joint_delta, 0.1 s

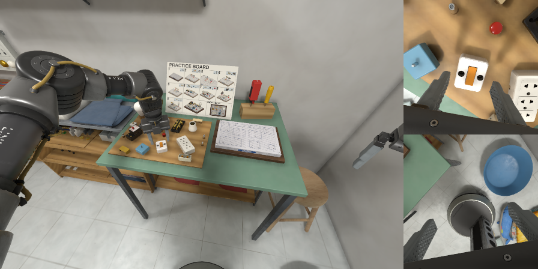R joints 167 60 -135 140 -84 40 -163, 310 -400 290, 0 0 -100, -64 -77 0, 110. L joints 103 13 -127 69 -62 24 -14, 637 204 65, 0 0 -100, 31 -95 0, 62. Torso joints 677. Base. Head 1 43. Camera 133 1 578, 73 1 -69, 1 -100 0

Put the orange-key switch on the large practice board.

L495499500498502497500500
